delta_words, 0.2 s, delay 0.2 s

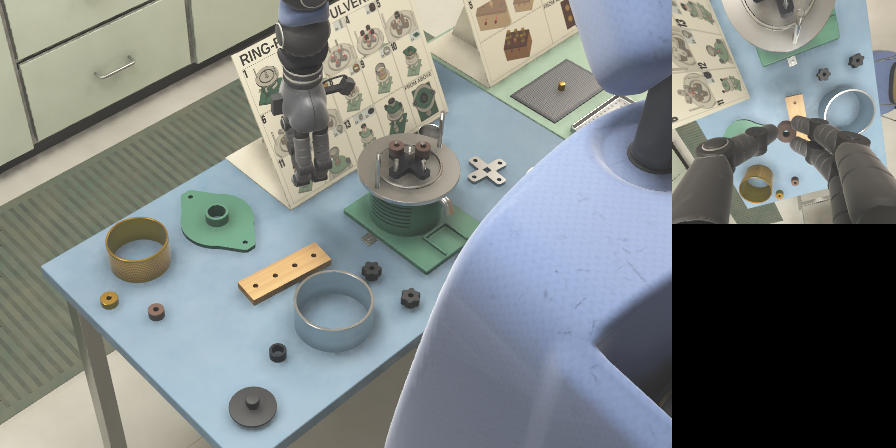R -38 1156 1271, -1 100 0, 35 1 -94, 15, tips 0 -19 176, 15 18 178, -15 19 178. Base. Camera 1360, 1 71 70, 100 -1 0

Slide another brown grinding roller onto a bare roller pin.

R right 93 up 45 away 43 ccw 8 tipright 1 close 15t500509497i500494498m500493497 B500500500
